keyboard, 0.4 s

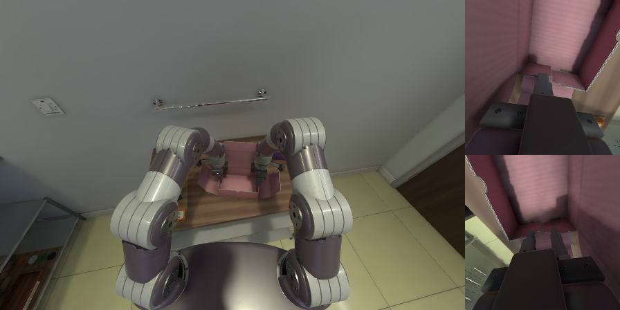R 132 683 445, 0 100 1, 8 -1 100, 33. L -65 685 480, 2 99 15, -9 15 -98, 0. Base. Head 0 48. Camera 758, 0 74 67, 100 0 0

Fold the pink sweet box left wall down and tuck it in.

R> f1 x4 L> a8 r41 s7 k4 q8 l1 z38
